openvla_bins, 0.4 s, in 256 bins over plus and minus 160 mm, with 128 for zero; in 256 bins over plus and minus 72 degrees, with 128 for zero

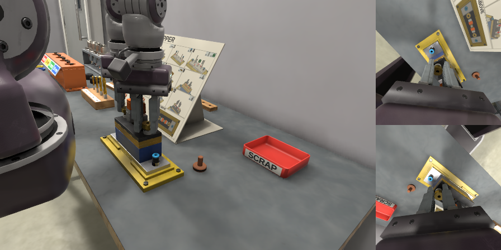R -86 0 475, -5 90 43, -99 -8 5, 22. L -148 -47 567, -6 90 42, 100 8 -4, 24. Base. Camera 317, 6 -91 -42

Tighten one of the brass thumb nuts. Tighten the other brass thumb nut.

131 128 128 129 99 114 100 126 128 128 130 99 115 105 128 128 128
